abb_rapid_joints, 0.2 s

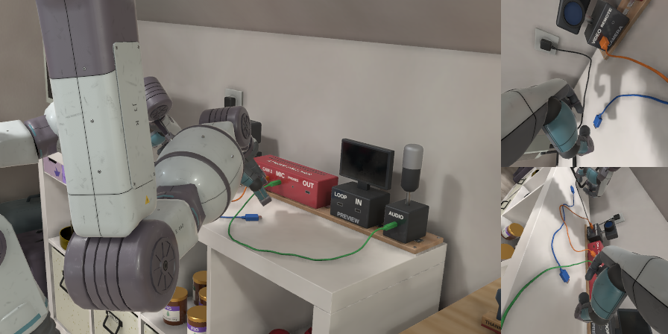R joints 7 11 -24 115 -3 -55 -33, 570 -64 65, 48 -32 -82, 62 78 6, 18, tips 24 32 133, 26 85 136, 9 54 93. L joints 15 17 -9 104 -26 -75 9, 618 386 64, -5 60 -80, -99 -13 -3, 17, tips 24 -32 134, 25 -85 135, 9 -54 93. Torso joints 545. Camera -396 -849 493, 73 63 -28, 66 -75 3
T_ROB_R: MoveAbsJ [7.4,11.1,-23.8,115.3,-2.6,-55.1,-33.3], vmax, fine, tool0;
T_ROB_R: g_MoveTo 17.7;
T_ROB_R: Set_thumb [24.5,31.6,133.2];
T_ROB_R: Set_index [25.8,85.0,135.6];
T_ROB_R: Set_middle [8.7,54.4,92.8];
T_ROB_L: MoveAbsJ [15.4,16.7,-9.3,104.0,-25.8,-75.0,8.6], vmax, fine, tool0;
T_ROB_L: g_MoveTo 17.4;
T_ROB_L: Set_thumb [23.9,-31.9,133.6];
T_ROB_L: Set_index [25.3,-85.0,135.5];
T_ROB_L: Set_middle [8.7,-54.3,92.6];
Set_torso [544.8];

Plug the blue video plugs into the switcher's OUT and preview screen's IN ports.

T_ROB_R: MoveAbsJ [8.9,11.0,-27.2,113.5,-7.4,-56.1,-27.3], vmax, fine, tool0;
T_ROB_R: Set_thumb [24.5,31.9,133.2];
T_ROB_R: Set_index [25.9,84.6,135.6];
T_ROB_R: Set_middle [8.7,54.2,92.2];
T_ROB_L: MoveAbsJ [16.7,15.2,-7.0,100.9,-28.3,-76.4,12.5], vmax, fine, tool0;
T_ROB_L: Set_thumb [23.9,-32.1,133.6];
T_ROB_L: Set_index [24.9,-84.6,135.4];
T_ROB_L: Set_middle [8.7,-54.6,92.5];
